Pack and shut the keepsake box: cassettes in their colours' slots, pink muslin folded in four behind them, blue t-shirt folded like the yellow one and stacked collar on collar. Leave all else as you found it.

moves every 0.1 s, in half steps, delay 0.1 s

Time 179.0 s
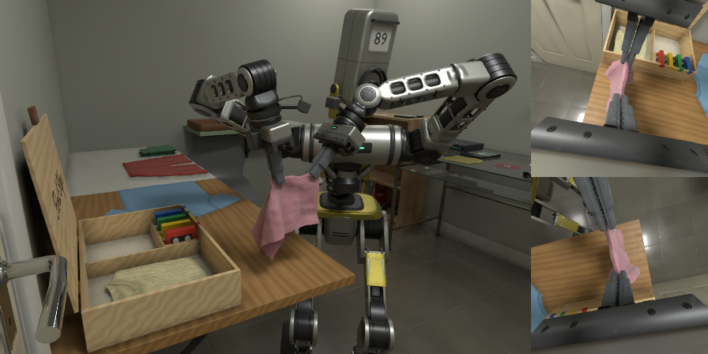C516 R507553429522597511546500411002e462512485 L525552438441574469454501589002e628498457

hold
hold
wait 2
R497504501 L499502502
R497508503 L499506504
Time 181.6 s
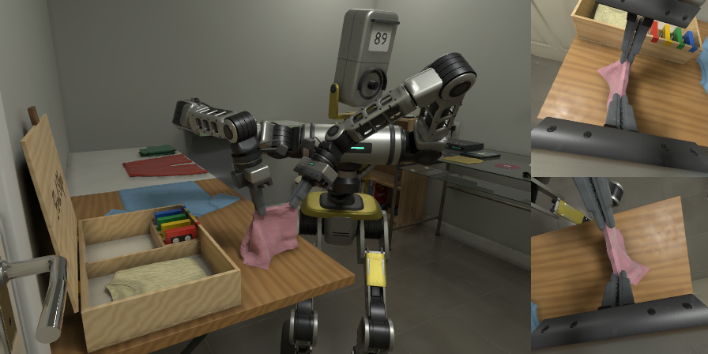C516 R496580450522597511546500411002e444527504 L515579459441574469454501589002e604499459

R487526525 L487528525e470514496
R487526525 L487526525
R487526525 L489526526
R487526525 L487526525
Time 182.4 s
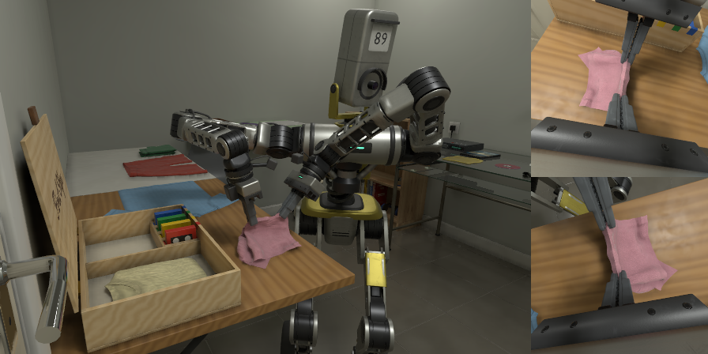C516 R491592461522597511546500411002e438536516 L509591471441574469454501589002e590507458

R487524527 L489524528e468514508
R487522527 L487522527e472530497
R485520527 L487520527e479540487
R486518525 L487518525e482542486
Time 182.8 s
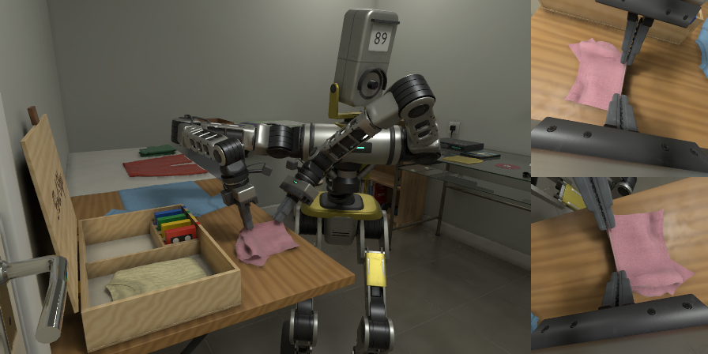C516 R487598468522597511546500411002e437541523 L506596478441574469454501589002e583513458

R489514522 L490514524e482536490
R491510520 L491510522e483528494
R492508518 L492510518e487524496
R491508514 L493508515e491522495
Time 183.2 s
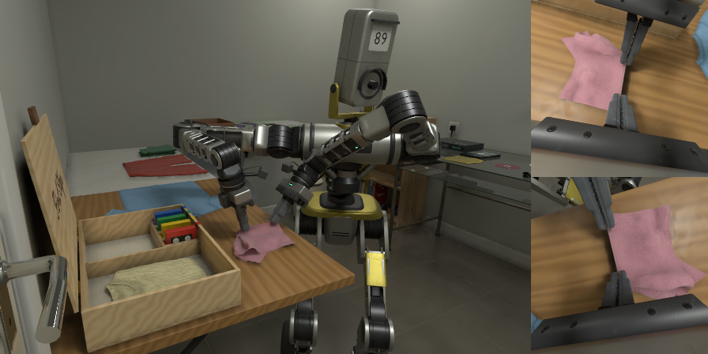C516 R485600473522597511546500411002e436545529 L503599482441574469454501589002e579520456

R492506510 L494506511e493520496
R495504509 L497504510e496518494
hold
hold
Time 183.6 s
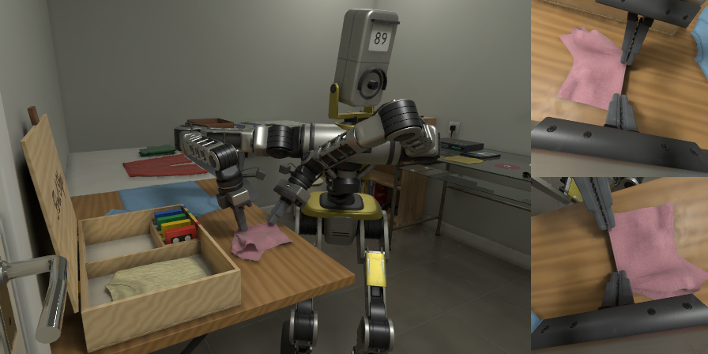C516 R484601475522597511546500411002e436547531 L503600484441574469454500589002e578524456

R500500500
hold
R500500500500500500526 L500500500500500500526
hold
hold
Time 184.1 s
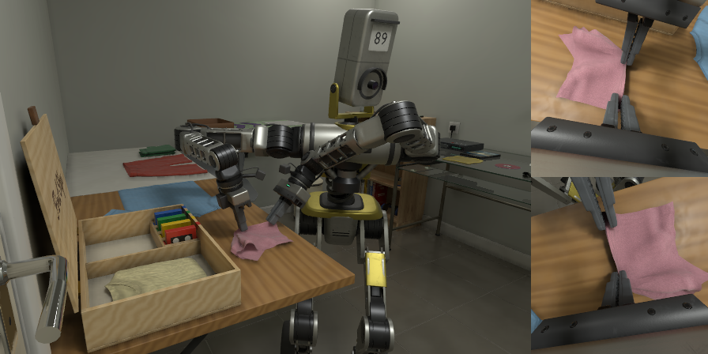C516 R484601475522597511546500411028e436547531 L503600484440574469454501589028e578524456

L500500500
hold
hold
R499490502 L499492502
R496478505 L498484506
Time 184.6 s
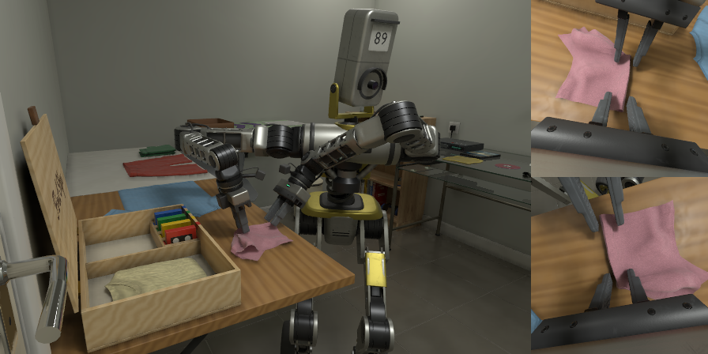C516 R484601475522597511546500411028e436547532 L503599484440574469454500589028e578524456

R496468505 L498478506
R499466504 L499484502
R499478502
hold
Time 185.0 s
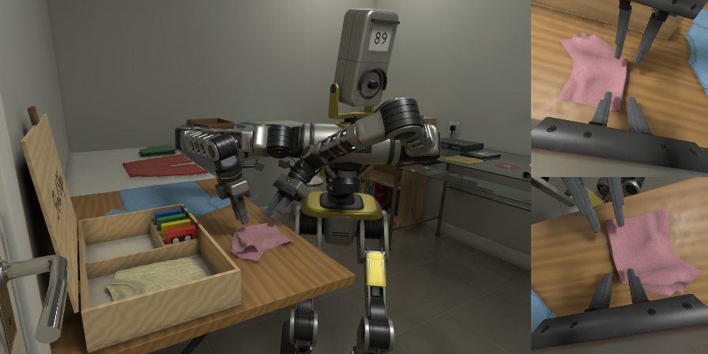C516 R484594476522597511546500411028e436547533 L502596485440574469454501589028e579522456

R500500500
hold
R501500498
R501498490 L502500494503500499500
R505496478499500502500 L504498487
R509492465 L508496475501500496500
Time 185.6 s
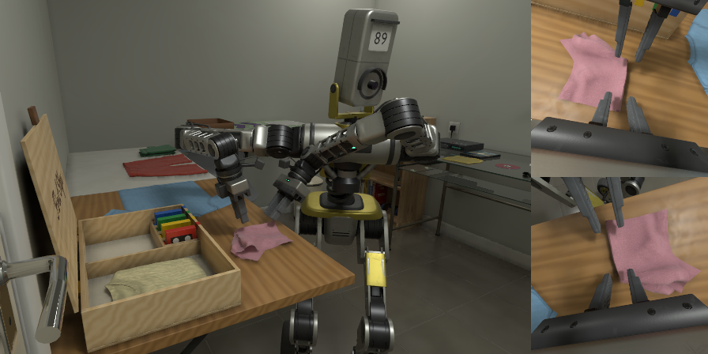C516 R484594474522597511546500411028e436545530 L503596484441575469454500589028e580522455

R511490453499500504500 L512494470501500496500
R513492447497500503500 L513494466503500497500
R513496447497500503500 L513496466503500497500
R513498447 L514496469504500495500e528488490
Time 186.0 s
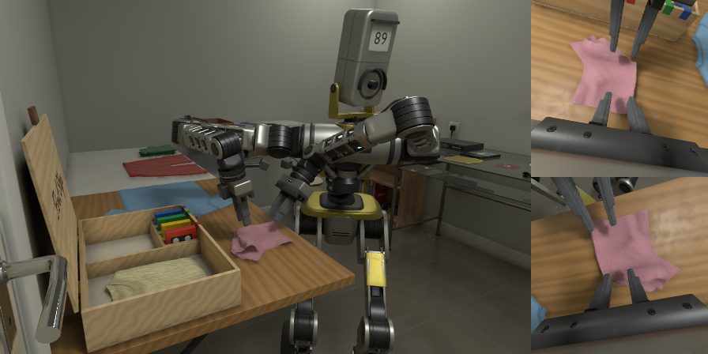C516 R487592463519598510546500411028e438538518 L505595477443577471454500589028e587521451

R513500447499500502500 L516496470502500494500
R515502448499500504500 L516494470502500492500
R517502449 L518496470505500491500
R515502448497500501500 L518496470506500489500
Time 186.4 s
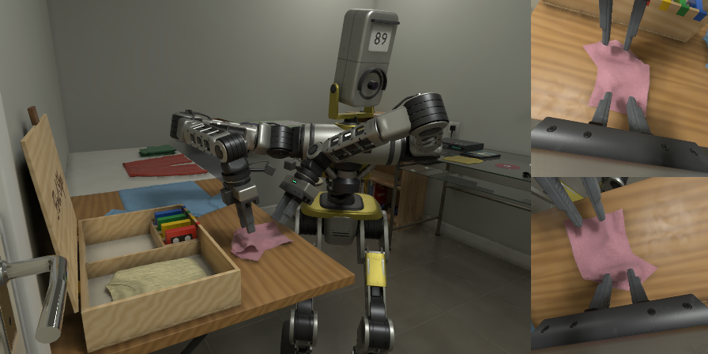C516 R490592451517598509546501411028e441533506 L509594470447581473454500589028e593518450

R514504450497500501500e521482454 L520498471506500489500
R513506460 L516498478504500493500
R509504473497500501500 L511498485504500495500
R504502489 L504500493501500496500
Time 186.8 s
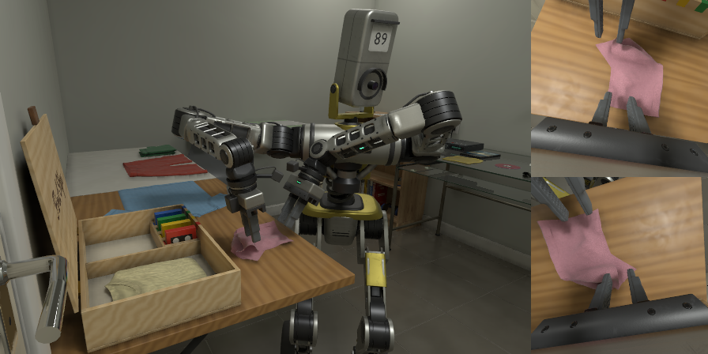C516 R493593442516598508546500411028e445530498 L513593465452585476454499589028e598518448

R501500496 L501500498
hold
hold
R500500500499502502500
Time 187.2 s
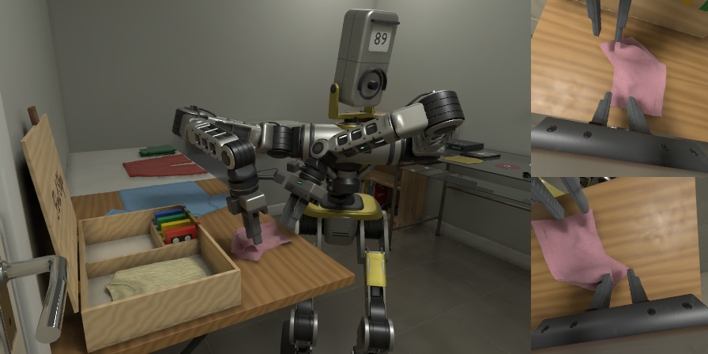C516 R493593442516598508546500411028e445530497 L513593465453585476454500589028e598517448

R500500500501506503500 L500502500
R502500501501510503500 L499504502
R501500503499512502500 L497506501
R503500503499514504500 L497506501
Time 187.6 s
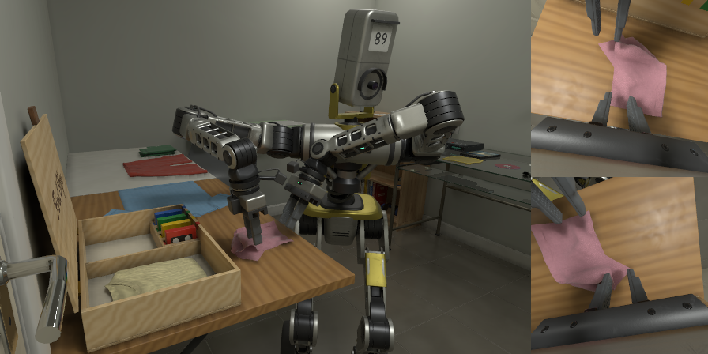C516 R493593442515599507540501408028e445530497 L513594465453585476454500589028e597518448

R504500501499518504500 L497506503
R504502501501520504500 L497506503
R504502501501522504500 L496508501
R504502501500520506500 L498508499
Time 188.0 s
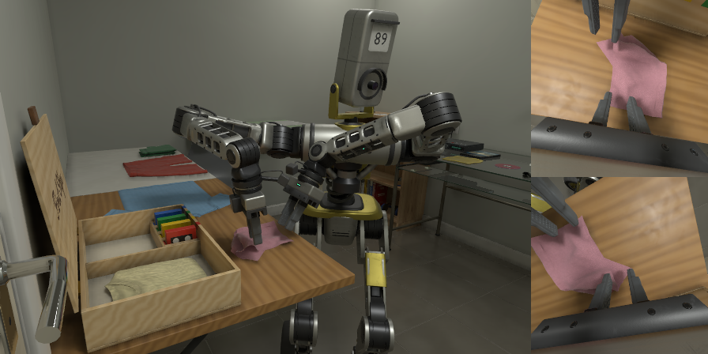C516 R494594442512599505523502403028e446529497 L512596465453585476454500589028e596519448

R503502503498520506500 L497508501
R503504503499522504500 L497508501
R502504501501522504500 L497506501
R502504501501520504500 L499508502
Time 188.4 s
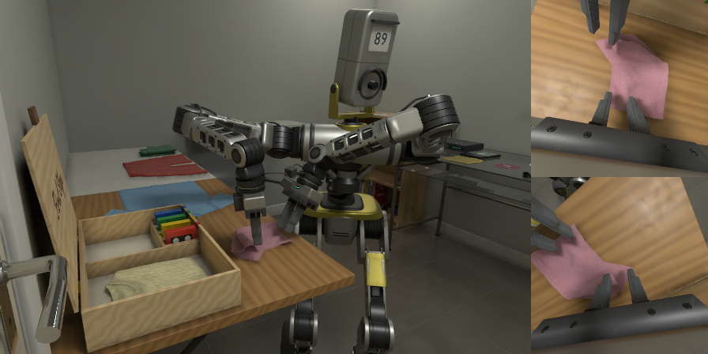C516 R495595443508600503507502400028e446529497 L511598465453585476454500589028e595520448

R502504501500520506500e505490497 L500508500497500501500e493498502
R500506500498520506500 L500508500e495496503
R500506500499520504500 L502508501500500500500
R501506503501522504500 L500508500
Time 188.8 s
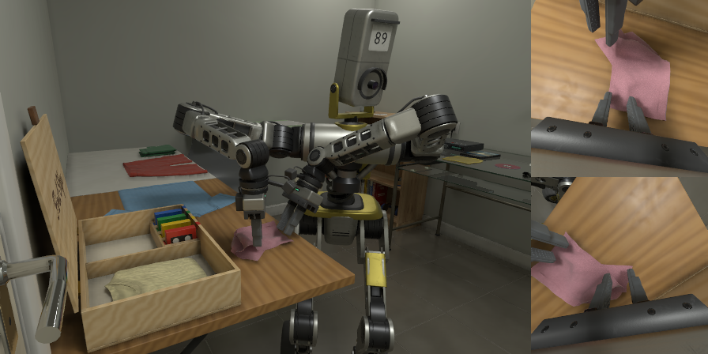C516 R495596443505600501493501400028e446527496 L512599465453585475454500589028e594520448

R502508501501522504497 L500508500
R500508500498520506500 L500508500
R500508500498520506500 L500508500
R500508500501520504500 L500508500
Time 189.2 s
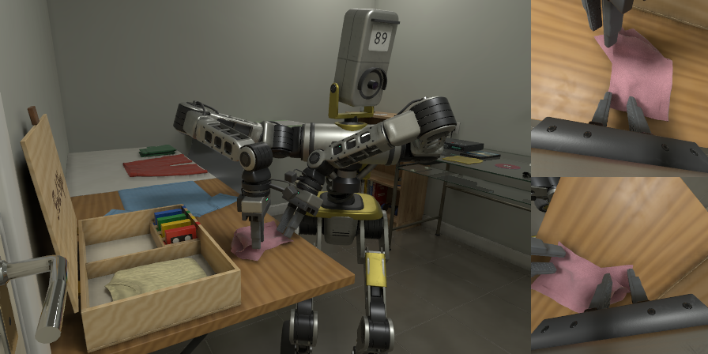C516 R495597443501600500477500403028e447527495 L511601465453585475454500589028e593521448

R497512501501518504500 L500508500
R497518501499512502500 L500506500
R500524500500504500500 L500504500
R500526500 L500504500
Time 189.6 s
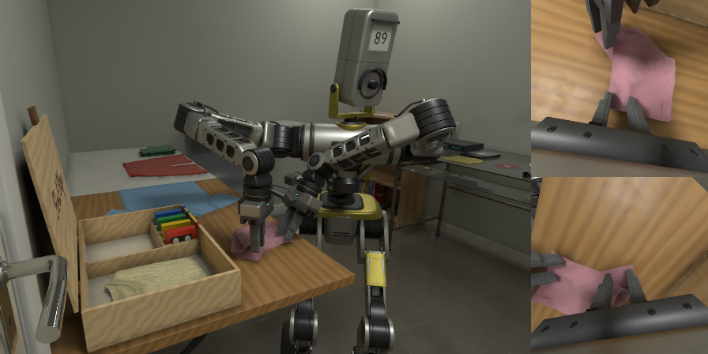C516 R495601443500600500468500405025e448528494 L511602465453585475454500589028e593522448

R500522500e504500493
R500512500
hold
hold
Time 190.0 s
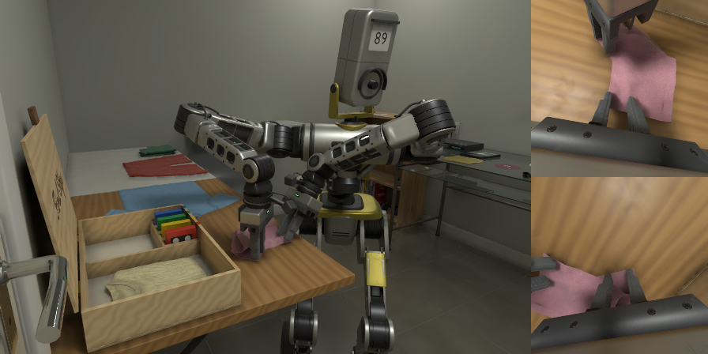C516 R495604443500600500468500405025e448528493 L511603465453585475454500589028e593522448

R503500499
R507500498
R508500496
R508500496
hold
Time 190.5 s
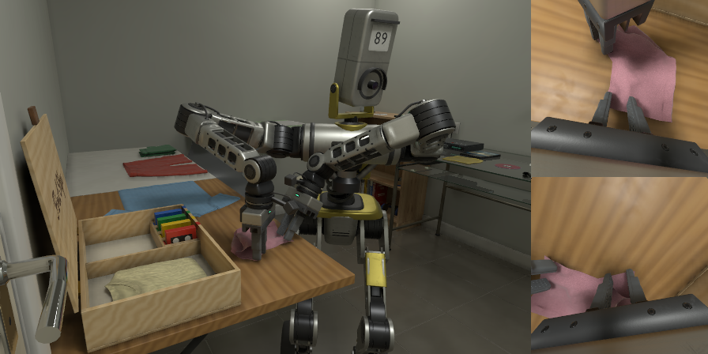C516 R496604442500600500468500405025e449528492 L511603465453585475454500589028e593522448

hold
hold
L500502500
R500502500
L498502499
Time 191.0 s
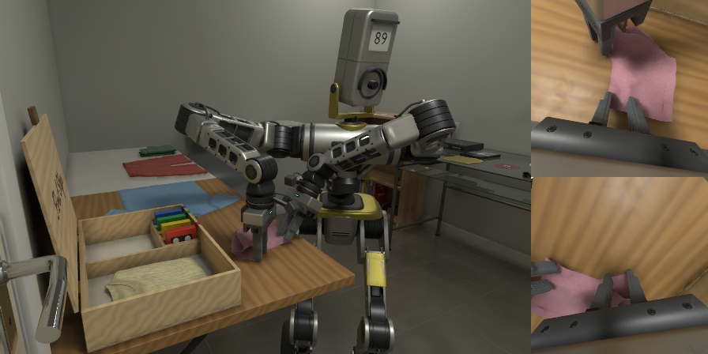C516 R496604442500600500468500405025e449528492 L511603465453585475454500589028e593522448

R500502500 L498504499
R500502500 L498504499
R500504500 L498504499500500500497
L498504499500500500509
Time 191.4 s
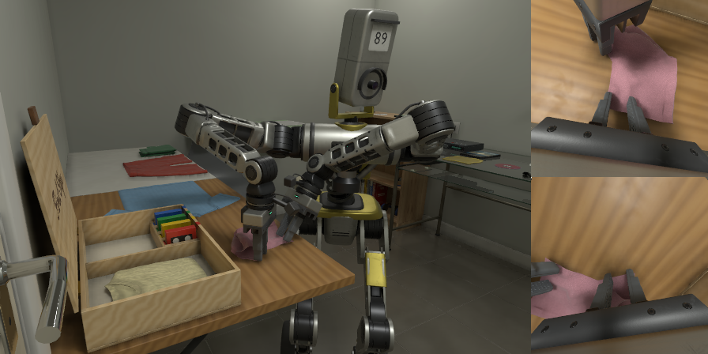C516 R496605442500600500468500405025e449528491 L511604465453585476454500589025e592523448

hold
R500502500
L499502497
R500502500
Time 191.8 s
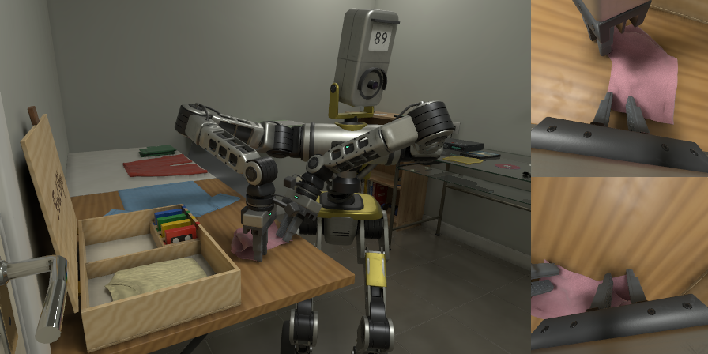C516 R496605442500600500468500405025e449528491 L511604465453585475454500589025e592523448

R500502500 L498502499
R498504499500500500495 L498502499500500500495
L498504499
hold
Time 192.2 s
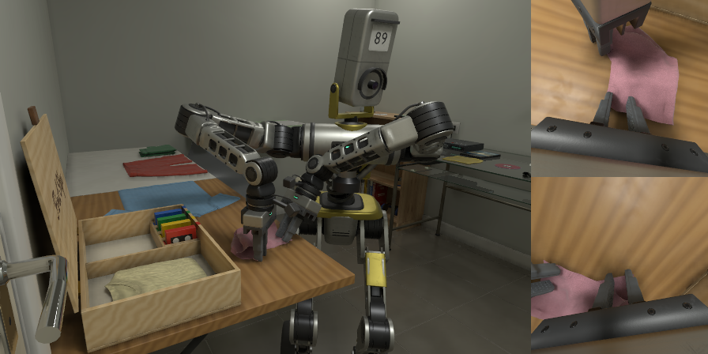C516 R496605442500600500468500405020e449528491 L510604465452584475454500589022e592524448

R500504500
R500504500500500500496 L501504498500500500495
hold
hold
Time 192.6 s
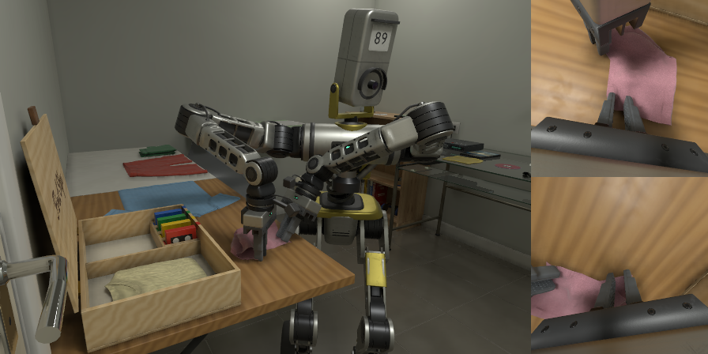C516 R496605442499600500468500405016e449528491 L510604465452584475454500589017e592524447

L498506499
R498504499500500500496 L498506499501500498496
hold
hold
hold
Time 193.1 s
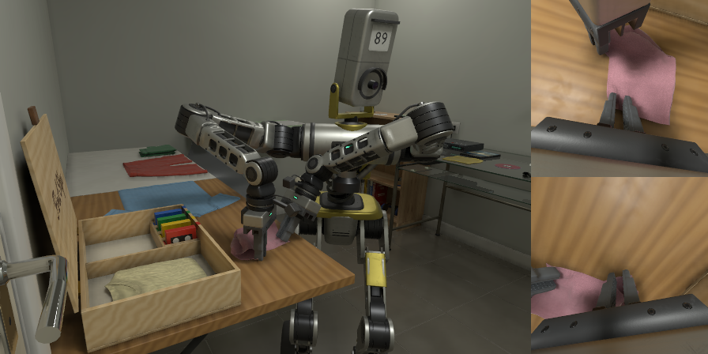C516 R496605442499600500468500405013e449528491 L510604465452585476454500589014e592524448

R500502500500500500497 L501506498500500500496
R500504500500500500497
R498504499500500500497
hold
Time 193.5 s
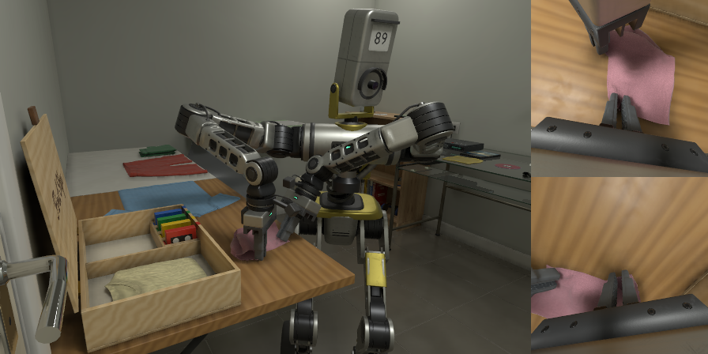C516 R496605442499600500468500405004e449528491 L510604465452584475454500589009e592524447

R498504499500500500495 L500506500501500498495
L500506500501500498495
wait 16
R500506500
hold
R498504499
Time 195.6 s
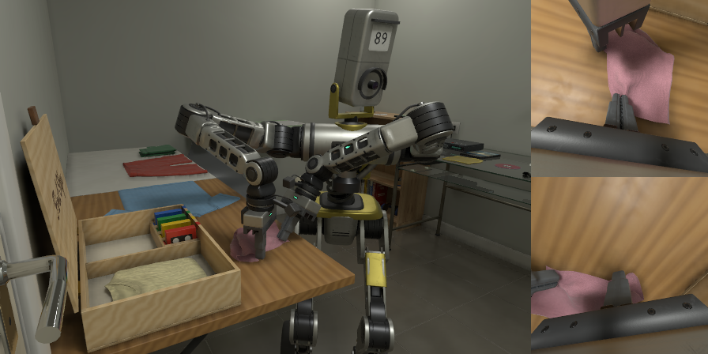C516 R496605442499600500468500405000e449528491 L510604465452584475454500589002e592524448

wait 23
R500506500
hold
R500504500
hold
hold
hold
hold
hold
L502506501
hold
hold
hold
R498496499 L500490500
R498484499500500500510 L500474500
